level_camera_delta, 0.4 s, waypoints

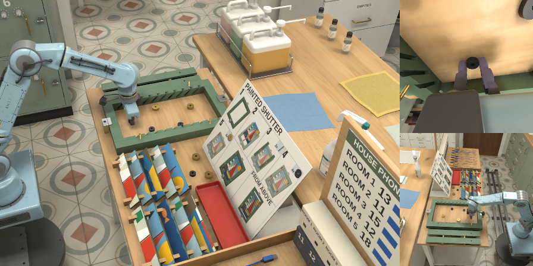R -241 1115 1313, 0 100 0, 33 0 -94, 20. Base. Camera 1968, 1 67 74, 100 -2 0

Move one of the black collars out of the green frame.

R475457500500500500480 B500500500
